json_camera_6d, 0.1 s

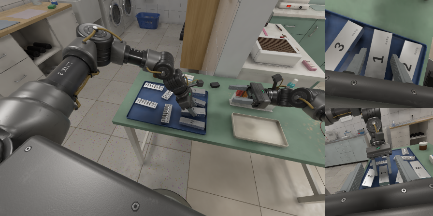R 307 -63 569, -99 -10 8, 13 -77 62, 68. L 161 7 670, 54 59 60, -14 77 -62, 52. Camera 564, 0 -63 -78
{"right": {"position": [0.307, -0.063, 0.569], "rotation": [0.000, -0.630, -0.777, 0.125, -0.771, 0.625], "gripper": 0.068}, "left": {"position": [0.161, 0.007, 0.670], "rotation": [0.830, -0.250, -0.499, -0.144, 0.768, -0.624], "gripper": 0.052}}

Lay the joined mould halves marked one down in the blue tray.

{"right": {"position": [0.307, -0.063, 0.569], "rotation": [0.000, -0.629, -0.777, 0.125, -0.771, 0.625], "gripper": 0.068}, "left": {"position": [0.161, 0.002, 0.664], "rotation": [0.830, -0.250, -0.499, -0.144, 0.768, -0.624], "gripper": 0.052}}
